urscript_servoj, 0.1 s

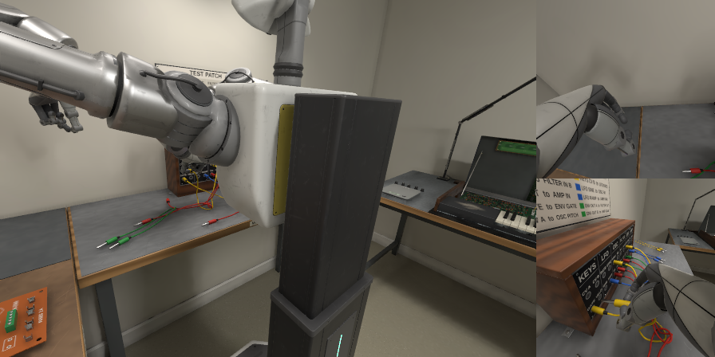R joints 106 15 -105 87 -99 96 11, 586 8 136, 52 0 -85, 0 -100 -1, 0, tips 18 40 121, 19 63 123, 7 48 68, -11 46 60. L joints 136 108 -122 123 -98 64 -106, 500 375 335, 12 -23 -97, -89 -47 0, 5, tips 17 -35 122, 18 -66 124, 7 -47 80, -11 -43 71. Torso joints 748. Base. Camera -348 405 451, 70 -63 -32, -65 -75 6
servoj([1.8543, 0.2635, -1.8369, 1.5143, -1.7332, 1.6831, 0.1993]) # right
rq_move(255) # right
set_thumb([0.018, 0.040, 0.121]) # right
set_index([0.019, 0.063, 0.123]) # right
set_middle([0.007, 0.048, 0.068]) # right
set_ring([-0.011, 0.046, 0.060]) # right
servoj([2.3667, 1.8888, -2.1276, 2.1480, -1.7102, 1.1218, -1.8536]) # left
rq_move(243) # left
set_thumb([0.017, -0.035, 0.122]) # left
set_index([0.018, -0.066, 0.124]) # left
set_middle([0.007, -0.047, 0.080]) # left
set_ring([-0.011, -0.043, 0.071]) # left
set_torso([0.748])
set_base([0.000, 0.000, 0.0000])

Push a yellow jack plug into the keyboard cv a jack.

servoj([1.8482, 0.2665, -1.8425, 1.4897, -1.7397, 1.6757, 0.1791]) # right
set_thumb([0.021, 0.065, 0.109]) # right
set_index([0.024, 0.038, 0.107]) # right
set_ring([-0.011, 0.045, 0.061]) # right
servoj([2.3677, 1.8898, -2.1268, 2.1483, -1.7095, 1.1233, -1.8543]) # left
set_thumb([0.017, -0.036, 0.122]) # left
set_base([0.000, 0.000, 0.0001])
